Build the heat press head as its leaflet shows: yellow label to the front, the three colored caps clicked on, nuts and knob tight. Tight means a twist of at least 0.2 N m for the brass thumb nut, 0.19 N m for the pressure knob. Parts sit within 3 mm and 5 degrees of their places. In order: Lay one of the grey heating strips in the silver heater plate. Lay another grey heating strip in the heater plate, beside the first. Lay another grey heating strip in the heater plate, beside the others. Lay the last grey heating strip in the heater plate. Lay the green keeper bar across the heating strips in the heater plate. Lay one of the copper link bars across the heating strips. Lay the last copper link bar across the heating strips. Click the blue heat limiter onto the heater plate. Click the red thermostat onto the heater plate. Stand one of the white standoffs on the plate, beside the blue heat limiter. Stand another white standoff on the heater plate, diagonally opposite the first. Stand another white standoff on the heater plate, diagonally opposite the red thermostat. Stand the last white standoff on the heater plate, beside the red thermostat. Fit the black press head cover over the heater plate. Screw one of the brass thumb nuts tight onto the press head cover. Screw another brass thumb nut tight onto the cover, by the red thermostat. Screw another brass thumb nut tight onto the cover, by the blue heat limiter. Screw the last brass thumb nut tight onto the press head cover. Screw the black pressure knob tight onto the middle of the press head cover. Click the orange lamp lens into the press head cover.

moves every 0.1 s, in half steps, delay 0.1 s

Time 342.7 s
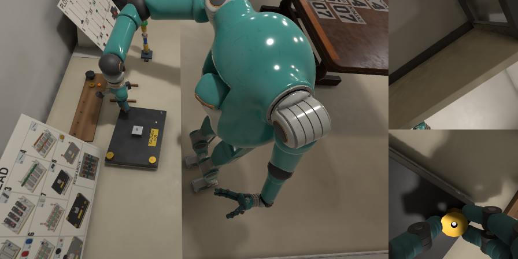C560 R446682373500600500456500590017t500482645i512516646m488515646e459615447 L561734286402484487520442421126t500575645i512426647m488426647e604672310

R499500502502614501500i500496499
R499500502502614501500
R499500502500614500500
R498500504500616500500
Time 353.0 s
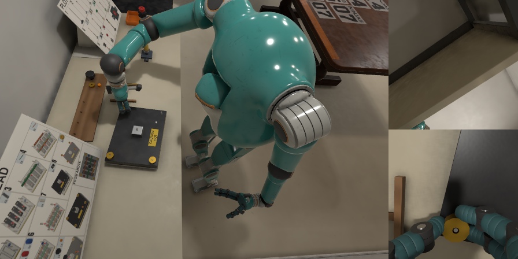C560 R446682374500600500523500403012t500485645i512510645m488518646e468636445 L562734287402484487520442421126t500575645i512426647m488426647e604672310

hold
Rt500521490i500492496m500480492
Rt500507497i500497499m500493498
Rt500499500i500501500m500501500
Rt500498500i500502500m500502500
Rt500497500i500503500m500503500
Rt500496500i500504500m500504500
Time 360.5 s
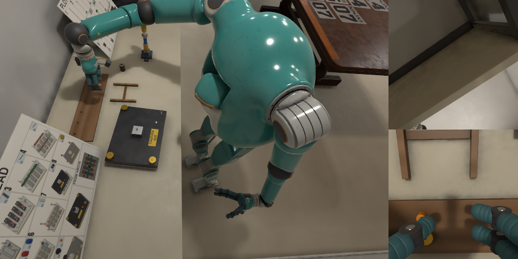C560 R413675400500600500504500400035t500473646i512526647m488525646e464623454 L561734287402484487520442421126t500575645i512426647m488426647e604672310

R450504540501542503500
R457512536500538500500
R467520525500530500500
R482524513502518501500
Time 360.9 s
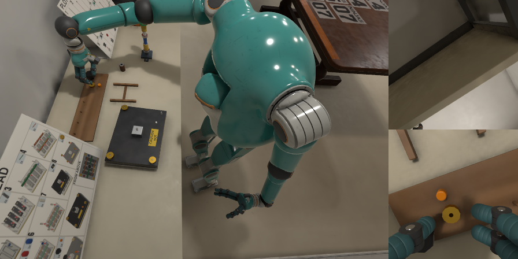C560 R402677408500600500473500404035t500473646i512526647m488525646e463622452 L561734287402484487520442421126t500575645i512426647m488426647e604672310

R494522503501508503500
hold
R500502500500500500500
hold
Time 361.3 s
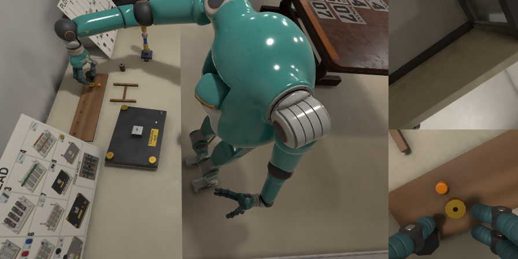C560 R400681410500600500464500407035t500473646i512526647m488525646e463623450 L561734286402484487520442421126t500575645i512426647m488426647e604672310

hold
hold
R500502500
R500512500
R499524502
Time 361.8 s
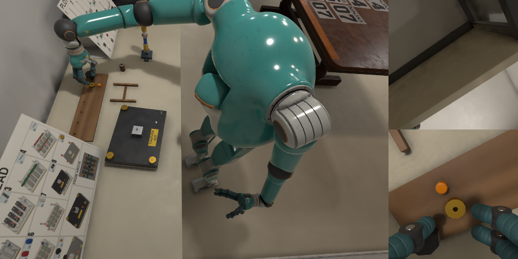C560 R400681410500600500464500407035t500473646i512525647m488525646e463623450 L561734287402484487520442421126t500575645i512426647m488426647e604672310

R499534502500502500500
R500540500
R500536500
R500524500
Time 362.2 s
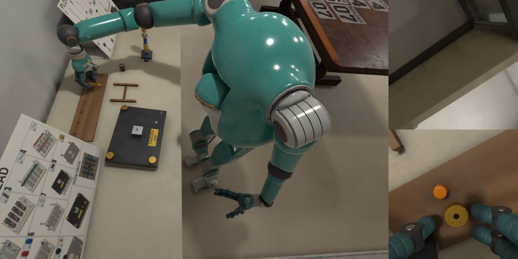C560 R400688410500600500464500407035t500473646i512525647m488525646e464625449 L561734287402484487520442421126t500575645i512426647m488426647e604672310

R498512499
hold
R500500500
hold
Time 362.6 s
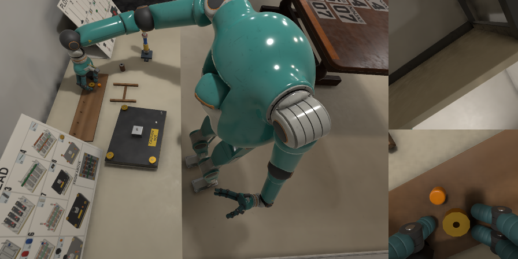C560 R400691410500600500464500407035t500473646i512526647m488525646e464627448 L561734286402484487520442421126t500575645i512426647m488426647e604672310

Rt500505500i500496500m500496500
Ri500495500
Rt500505500i500495500m500496500
Rt500505500i500495500m500496500
Rt500504500i500495500m500496500
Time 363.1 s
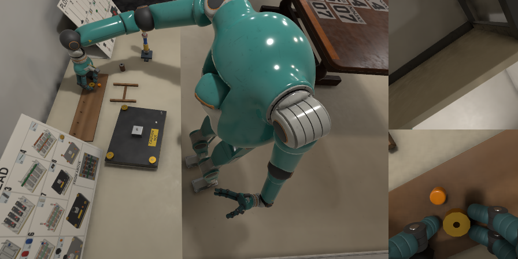C560 R400691410500600500464500407026t500478646i512521647m488522646e464627448 L561734287402484487520442421126t500575645i512426647m488426647e604672310

Rm500496500
Rt500505498i500496499m500497499
Rt500510496i500493497m500494498
R500498500t500511496i500492497m500493498
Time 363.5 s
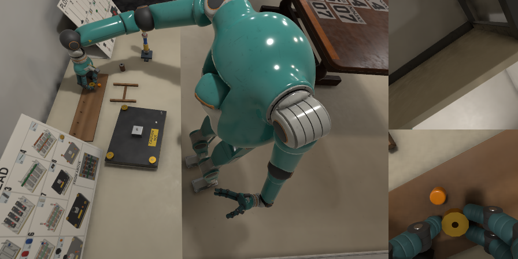C560 R400691410500600500464500407020t500481646i512518647m488519646e464627448 L561734287402484487520442421126t500575645i512426647m488426647e604672310

R500486500500498500500t500509497m500494498
R501472498500492500500t500509497m500493498
R502466496498468499500
R506466497500444500500t500508497m500494498
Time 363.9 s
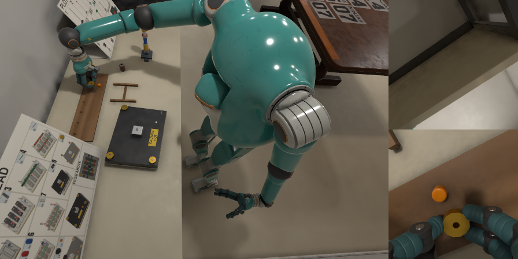C560 R400687410500600500469500405017t500483645i512517646m488518646e463625449 L561734286402484487520442421126t500575645i512426647m488426647e604672310

R514464494500426500500
R522464491501416498500i500493498
R529468488501412498500t500507498
R535474484500412500500i500494498
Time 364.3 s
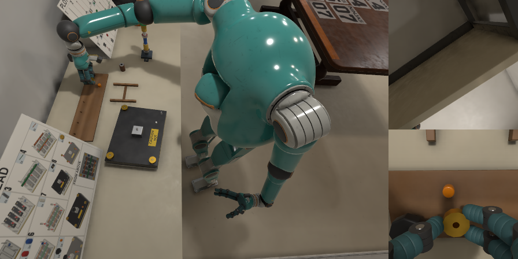C560 R403680408500600500517500401017t500483645i512517646m488518646e463621452 L561734287402484487520442421126t500575645i512426647m488426647e604672310

R538480484498412499500m500495499
R538484484500412500500
R540488483501412498500t500506498m500496499
R541490481501412498500i500495499
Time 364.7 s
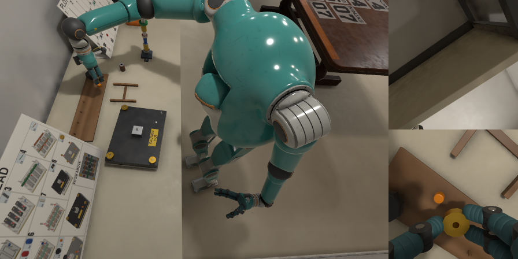C560 R412675405499600500580501440017t500483645i512517646m488518646e465618458 L561734287402484487520442421126t500575645i512426647m488426647e604672310

R541492481498412499500t500505498i500496499
R541494481498412499500m500497499
R541496481500412500500t500504499
R541498481500412500500
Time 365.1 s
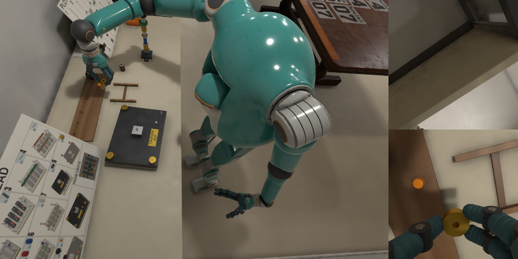C560 R421674400500600500600500501018t500483645i512517647m488518646e466616461 L561734287402484487520442421126t500575645i512426647m488426647e604672310

R541500481499412497500
R541500481499412497500i500496499m500498499
R541498481500412500500t500504499i500497499
R541498481500412500500t500503499
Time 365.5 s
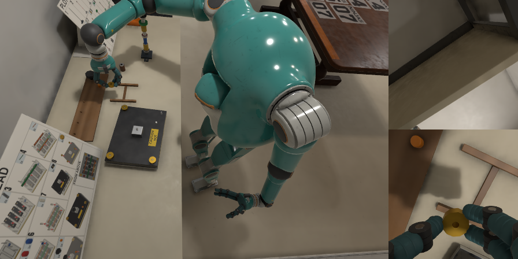C560 R429674397500600500583500556018t500483645i512517647m488518646e466615462 L561734287402484487520442421126t500575645i512426647m488426647e604672310

R541500481501412498500
R541500481499412497500
R541500481498412499500
R541500481498412499500
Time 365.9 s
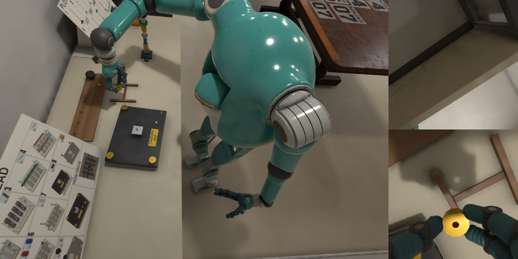C560 R438674393500600500530500595018t500482646i512517647m488518646e466614462 L561734286402484487520442421126t500575645i512426647m488426647e604672310

R543500482500410500500
R544500480500412500500
R541500481498412499500
R541500481499412497500
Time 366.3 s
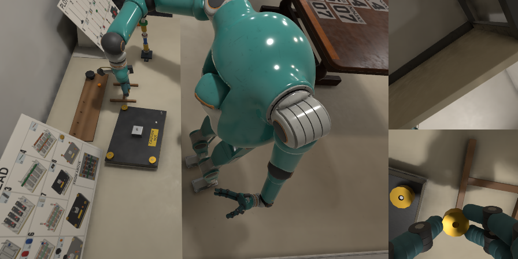C560 R448674388500600500457500590018t500482646i512517647m488518646e465613461 L561734287402484487520442421126t500575645i512426647m488426647e604672310

R541500481501412498500
R541500481500412500500
R541498481500412500500
R541500481501412498500
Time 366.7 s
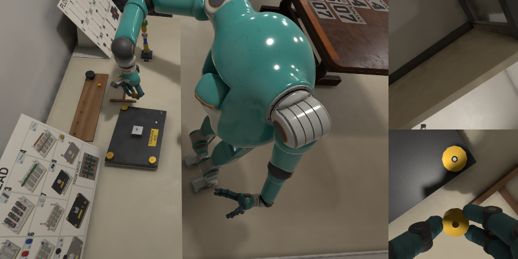C560 R456674384500600500414500552018t500482646i512517647m488518646e464613459 L561734286402484487520442421126t500575645i512426647m488426647e604672310

R541500481501412498500
R541500481498412499500
R543500482498412499500
R541500481500412500500
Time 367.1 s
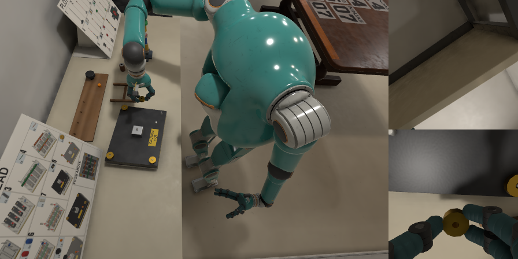C560 R467674380500600500402500480018t500482646i512517647m488518646e461613454 L561734286402484487520442421126t500575645i512426647m488426647e604672310

R541500481500412500500
R541500481501412498500
R541500481501412498500
R541500481501414498500
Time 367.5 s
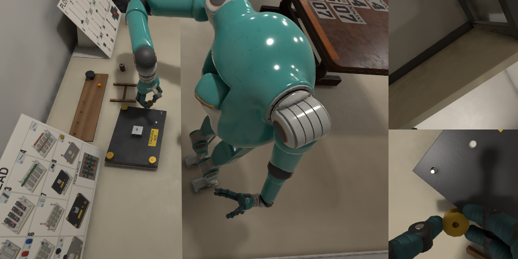C560 R476674376500600501436500424018t500482646i512517647m488518646e459612447 L561734287402484487520442421126t500575645i512426647m488426647e604672310

R539502482498420499500
R532504485498430499500
R521512490500452500500
R510516494500474500500
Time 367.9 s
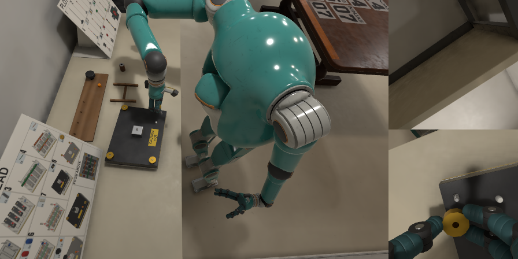C560 R484674372499600500486500401018t500482646i512517647m488518646e457612442 L561734287402484487520442421126t500575645i512426647m488426647e604672310

R504514500
R502504501500498500500
R500500500
hold
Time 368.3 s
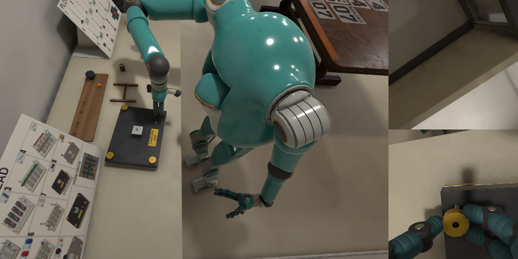C560 R484677372499600500494500400018t500482646i512517647m488518646e458613442 L561734287402484487520442421126t500575645i512426647m488426647e604672310

hold
hold
Re496488498
Re492470494
Re489460490
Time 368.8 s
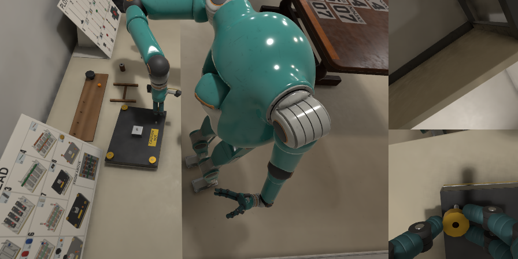C560 R484677372499600500493500400018t500482646i512517647m488518646e457610441 L561734287402484487520442421126t500575645i512426647m488426647e604672310

Re492468494
hold
hold
R500500500
